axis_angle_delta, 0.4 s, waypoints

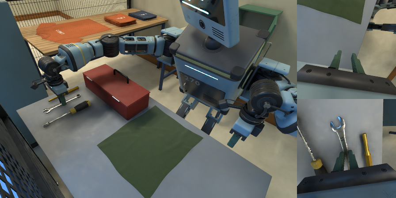R 645 -484 12, 0 0 -100, -6 -100 0, 15. L 374 259 136, 0 0 -100, -100 5 0, 32. Base. Camera 854 234 610, -60 -46 -66, -66 75 7

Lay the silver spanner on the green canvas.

right position: -0.1 0.6 9.7; rotation: 0.18 -0.01 0.98 1.0; gripper: 0.0
left position: 0.0 0.0 0.0
base: 0.0 0.0 0.0
